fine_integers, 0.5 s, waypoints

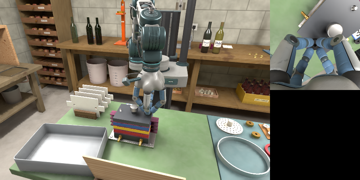R 593 15 147, 1 0 -100, -100 2 -1, 16, tips 0 -17 158, 17 0 158, 0 17 157, -17 0 158. Base. Camera 1117 77 510, -86 -19 -48, -22 98 1
59252,1458,14720,-21936,22394,-126,1558,0,-1727,15764,1708,0,15779,0,1731,15737,-1734,0,15766,0,0,0

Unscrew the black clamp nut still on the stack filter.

59252,1458,15320,-21736,22690,-56,1616,0,-1720,15810,1787,0,15675,0,1764,15713,-1642,0,15745,0,0,-12
